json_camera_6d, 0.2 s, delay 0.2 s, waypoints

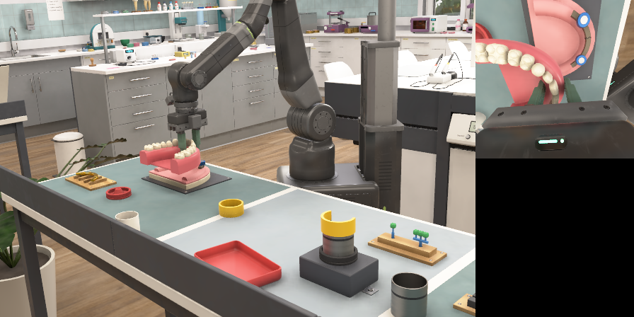R -140 -20 1613, 5 96 28, 73 -23 65, 37. Base. Camera 515, -5 -96 -27
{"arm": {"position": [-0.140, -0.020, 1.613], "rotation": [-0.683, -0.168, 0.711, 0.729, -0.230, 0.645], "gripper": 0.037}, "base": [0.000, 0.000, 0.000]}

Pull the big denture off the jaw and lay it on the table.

{"arm": {"position": [-0.151, 0.018, 1.515], "rotation": [-0.681, -0.160, 0.714, 0.730, -0.224, 0.646], "gripper": 0.028}, "base": [0.000, 0.000, 0.000]}
